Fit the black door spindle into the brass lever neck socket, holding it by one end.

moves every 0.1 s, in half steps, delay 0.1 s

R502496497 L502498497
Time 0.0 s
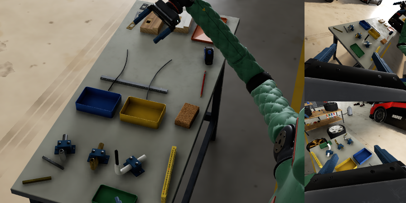C543 R492772639425541448438483577110e614844648 L461790455477545586593484534110e500857328

R499500483502500497500
R495508459504500493500
R492516431509502487500
R487522409512502481500
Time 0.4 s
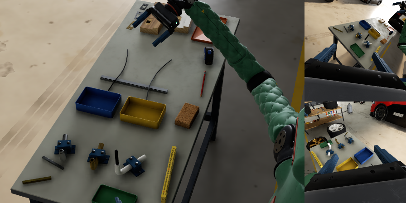C543 R491774634426544449438484576110e614843649 L461790455477546586593484534110e500857328

R484526395513500480500
R484528390513500480500
R487524409511500483500
R492518431509500487500
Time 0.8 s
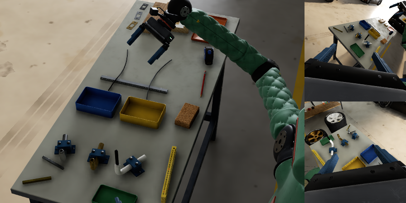C543 R487780613434559455436486576110e618831652 L461790455477546586593483534110e500857328

R494512449505500489500
R497510456504500490500e511428509
R498512458505502492500e492458505
R496514450506502490500e447514497
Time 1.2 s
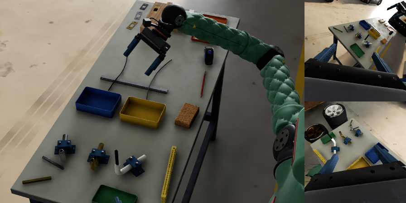C543 R485783603439566457435488575110e621816655 L461790456477546586593484534110e500857328

R494518442508500488500e403564488
R490516434508500488500e386572482
R488518429509500487500e394552480
R488524411511500483500e387536476
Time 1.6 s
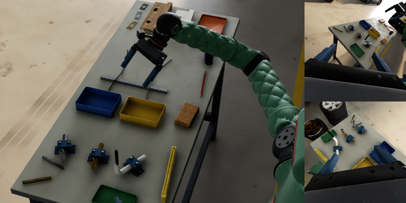C543 R483788591444573461435490575110e607822654 L461790456477546586593483534110e500857328

R487528397513502480460e373530469 L505496496
R486532396513502480460
R486534396514500478460
R485534398512500477460e384500459
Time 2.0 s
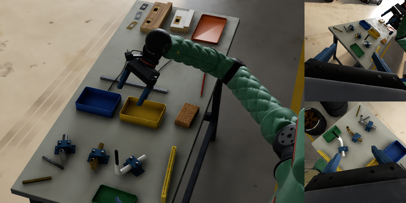C543 R479794571455584469434493575084e583827648 L461790455477546586593483534110e500857328

R486534396511502479471e399480464
R486534399513502480500e412460467
R487532404512500481500e421448468
R489532413512500481500e427456470
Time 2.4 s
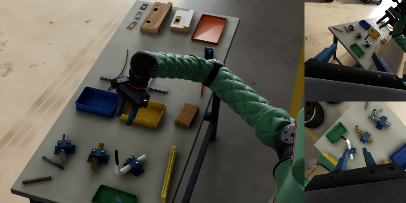C543 R475802550469592477434497575044e563823642 L461790456477546586593484534110e500857328

R491530428508500484500e437462469
R491522447505500489500e452474474
R496512465504502493500e465486480
R500508478e476492485
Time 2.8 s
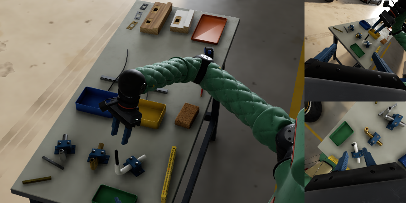C543 R472809536479596482434499575044e550814637 L461790455477546586593483534110e500857328

R502502489501500498500e488492492
R502498497e495498497
Re497502498
hold
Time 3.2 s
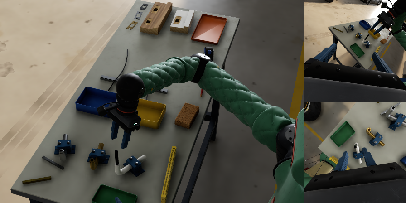C543 R472810534480597484435500576044e548811635 L461790455477546586593484534110e500857328

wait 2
R503496499
R503494499
hold
R503496499
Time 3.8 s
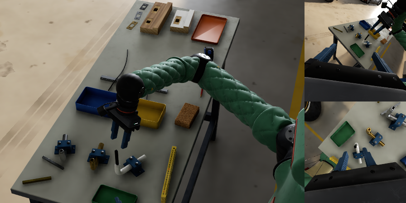C543 R472809534480597483435500576044e548811635 L461790455477546586593483534110e500857328

hold
hold
R497524493
R492552490
R490560489498500499500
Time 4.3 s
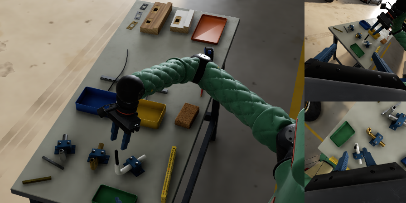C543 R471813534480597483435500576044e548812635 L461790455477546586593484534110e500857328

R492548490
R495536492500500500500
R497524493
R499510497
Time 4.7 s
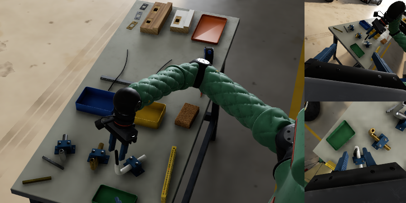C543 R469823532481597483435500576044e548818635 L461790455477546586593483534110e500857328

R501502498
hold
R503496499500500500460
R503496499500500500460
R501496498500500500460
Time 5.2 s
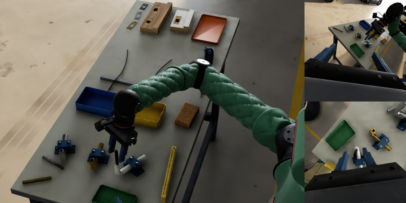C543 R469824532481597483435500576044e549818635 L461790455477546586593483534110e500857328

R501498498500500500462
hold
hold
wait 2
R503488499
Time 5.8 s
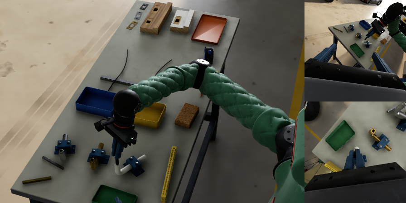C543 R469824532481597483435500576007e548818635 L461790455477546586593483534110e500857328

R503478499
R503464499
R503458499
R503456499
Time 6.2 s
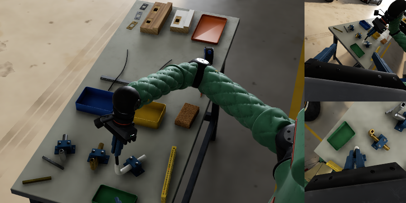C543 R469819532481597483435501576007e548817635 L461790455477546586593483534110e500857328

R503460499
R503472499
R501482498
L501498498
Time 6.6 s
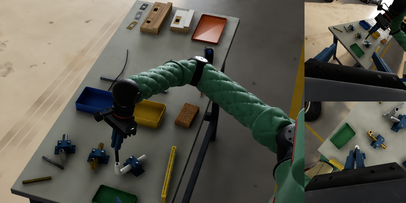C543 R469813532481597483435501576007e546814634 L461790455477546586593484534110e500857328

hold
hold
hold
R494496501500508500500
R487496501500516500500
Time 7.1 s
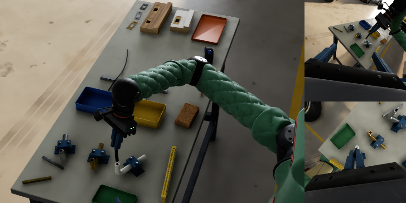C543 R469813532481597483435501576007e545813634 L461790455477546586593483534110e500857328

R479498503500526500500
R473498504502532501500
R470498507502534501500
R470496507500534500500e483492489
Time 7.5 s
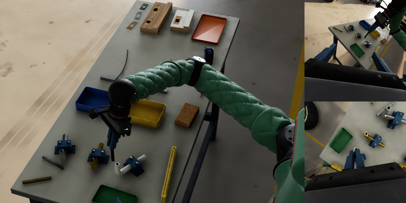C543 R465813533479597487448500586007e543813632 L461790455477546586593483534110e500857328

R470496507500534500500e489476495
R472496506500534500500e490468496
R472496506502536501500e485474490
R471496505501534503500
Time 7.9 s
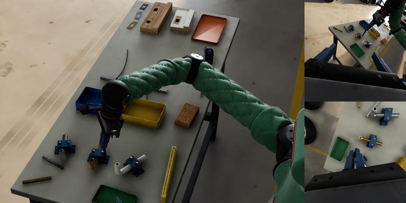C543 R458813535476597492471501596007e541808631 L461790455477546586593483534110e500857328

R470498507499534502500
R471500508500534500500
R472498506500534500500e479480484
R473500504502534501500e485466490
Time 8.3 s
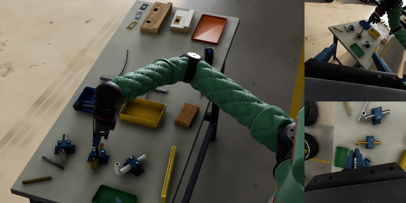C543 R451813536475597498496501600007e538806629 L461790455477546586593483534110e500857328

R482502505502526501500e488474492
R491502504500518500500
R496500502
hold
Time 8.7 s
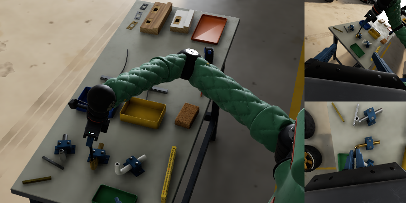C543 R447814537475597504515500599007e536800628 L461790455477545586593483534110e500857328

hold
R503498499
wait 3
R503500499
R503502499
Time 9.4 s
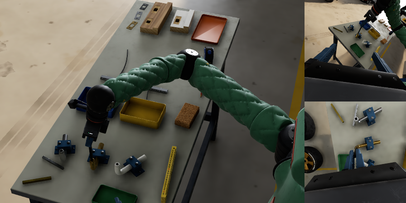C543 R447814537475597504516500599007e536801628 L461790455477546586593483534110e500857328

R503506499
R503506499
R503506499
R503504499
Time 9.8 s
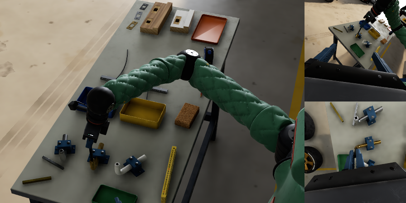C543 R447816537475597504516500599007e536801628 L461790455477546586593483534110e500857328

R503502499
R503500499
R503504499
R503508499
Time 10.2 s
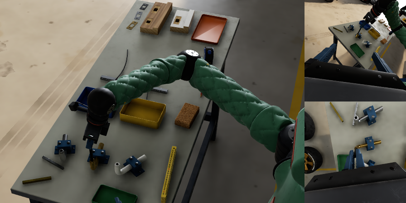C543 R447817537475597504516500599007e536802628 L461790455477545586593483534110e500857328

R503514499
R503510499
R503508499
R503508499
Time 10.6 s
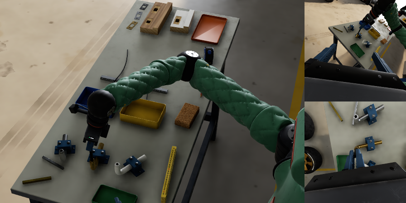C543 R447820537475597504516500599007e537803628 L461790455477546586593483534110e500857328

R503508499
R503508499
R503508499
R503508499
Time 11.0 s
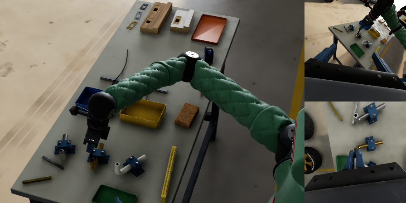C543 R447822537475597504516500599007e537804629 L461790455477546586593483534110e500857328

R503508499
R503508499
R503504499
hold
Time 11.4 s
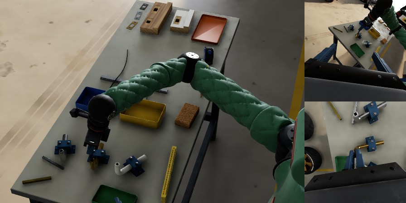C543 R447824538475597504516500599007e538805629 L461790455477546586593483534110e500857328

hold
R503498499500500500500
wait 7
R503498499500500500540
R503498499500500500540
R503498499500500500540
R503498499500500500540
R502496501500500500521
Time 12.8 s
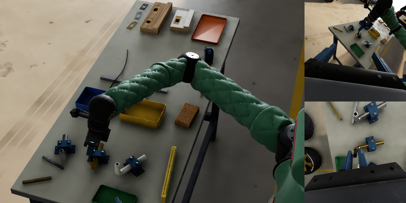C543 R447824537474597504516500599028e538805629 L461790455477546586593483534110e500857328

hold
R503492499
R508474498
R514450497
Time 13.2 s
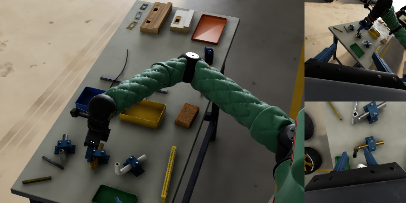C543 R447824538475597504516500599049e538805629 L461790455477546586593483534110e500857328

R519422496
R525406494
R524398496
R523400498e487454487
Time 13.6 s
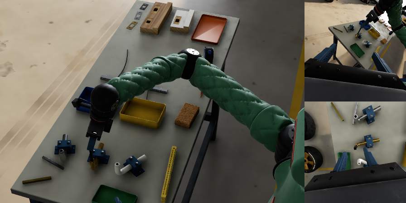C543 R450810537474597504516500599049e537799628 L461790455477546586593483534110e500857328

R518420497e495446492
R513448499e504446498
R507474500
hold
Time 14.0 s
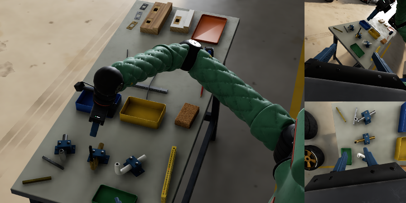C543 R454794536475597504516500599049e537788628 L461790455477545586593483534110e500857328

hold
hold
hold
R503496499
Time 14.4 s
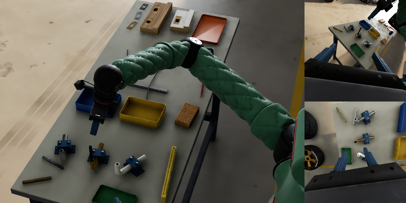C543 R454793536475597504516500599049e537787628 L461790455477546586593483534110e500857328

hold
hold
hold
hold
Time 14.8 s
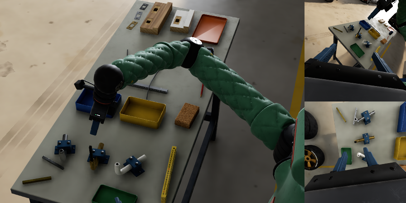C543 R454793536475597504516500599049e537787628 L461790455477546586593483534110e500857328

hold
hold
hold
hold
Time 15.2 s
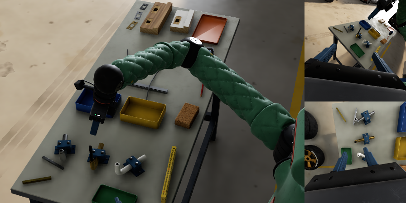C543 R454793536475597504516500599049e537787628 L461790455477546586593483534110e500857328

done
